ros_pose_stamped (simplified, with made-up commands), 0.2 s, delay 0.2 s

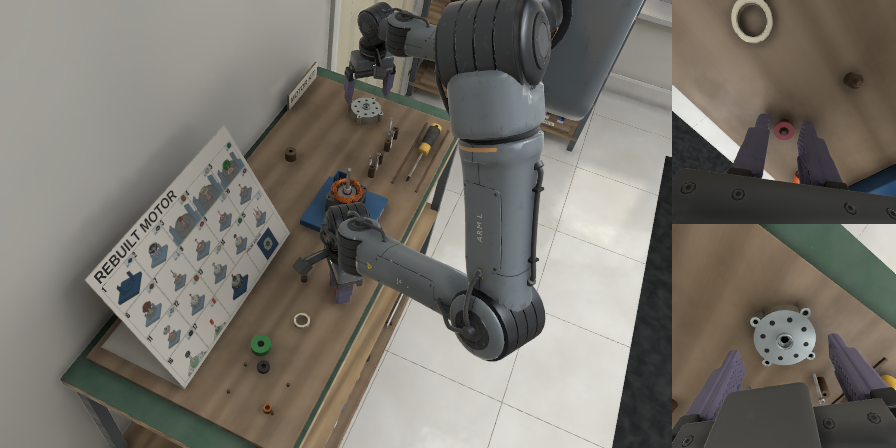R 378 -331 80, 0 0 -100, -71 -70 0, 91. L 197 198 34, 0 0 -100, 68 -74 0, 32. Base. Camera -37 849 1087, 23 -59 -78, -90 -44 6
right_pose: {position: {x: 0.3778, y: -0.3307, z: 0.0803}, orientation: {x: 0.922, y: -0.388, z: 0.001, w: 0.000}}
right_gripper: {position: 0.0907}
left_pose: {position: {x: 0.1970, y: 0.1977, z: 0.0337}, orientation: {x: 0.932, y: 0.364, z: 0.000, w: 0.001}}
left_gripper: {position: 0.0319}
base: {forward: 0.0000, left: 0.0000, turn_left: 0.000}

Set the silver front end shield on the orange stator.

right_pose: {position: {x: 0.3777, y: -0.3305, z: 0.0803}, orientation: {x: 0.922, y: -0.387, z: 0.001, w: 0.000}}
left_pose: {position: {x: 0.1971, y: 0.1976, z: 0.0339}, orientation: {x: 0.932, y: 0.364, z: 0.000, w: 0.001}}
left_gripper: {position: 0.0159}
base: {forward: 0.0000, left: 0.0001, turn_left: 0.000}
